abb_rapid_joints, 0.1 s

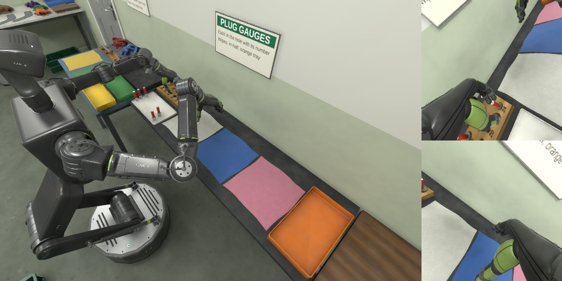R joints 70 40 -46 102 -129 97 -138, 555 -213 178, 0 0 -100, 100 0 0, 96, tips 15 -12 123, 21 106 124, 4 106 125, -13 107 122, -28 104 102. L joints 71 34 -55 96 61 -79 22, 559 104 140, 1 -2 -100, -86 51 -1, 28, tips 15 -26 125, 24 -68 125, 6 -68 125, -10 -41 66, -21 -39 59. Torso joints 338. Base. Camera 123 -766 794, 41 51 -75, 77 -64 -1
T_ROB_R: MoveAbsJ [69.6,40.4,-45.9,102.0,-129.4,96.7,-137.6], vmax, fine, tool0;
T_ROB_R: g_MoveTo 96.0;
T_ROB_R: Set_thumb [14.9,-12.0,123.1];
T_ROB_R: Set_index [21.1,105.6,124.2];
T_ROB_R: Set_middle [3.9,106.3,125.3];
T_ROB_R: Set_ring [-12.6,106.7,121.6];
T_ROB_R: Set_little [-28.2,104.3,102.2];
T_ROB_L: MoveAbsJ [70.8,33.7,-54.9,96.4,61.4,-79.5,21.8], vmax, fine, tool0;
T_ROB_L: g_MoveTo 27.8;
T_ROB_L: Set_thumb [14.9,-25.6,124.6];
T_ROB_L: Set_index [23.9,-68.5,124.8];
T_ROB_L: Set_middle [6.0,-68.2,124.8];
T_ROB_L: Set_ring [-9.8,-40.5,66.2];
T_ROB_L: Set_little [-21.0,-38.6,59.3];
Set_torso [337.7];
Set_base [0.0,0.0,0.0];

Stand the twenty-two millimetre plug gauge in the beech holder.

T_ROB_R: MoveAbsJ [69.6,40.4,-45.9,102.0,-129.4,96.7,-137.7], vmax, fine, tool0;
T_ROB_L: MoveAbsJ [68.8,37.4,-53.8,104.8,63.7,-81.2,22.7], vmax, fine, tool0;
T_ROB_L: g_MoveTo 28.1;
T_ROB_L: Set_index [24.0,-68.5,124.9];
T_ROB_L: Set_middle [6.0,-68.1,124.8];
T_ROB_L: Set_ring [-9.8,-40.5,66.3];
T_ROB_L: Set_little [-20.7,-38.6,59.3];
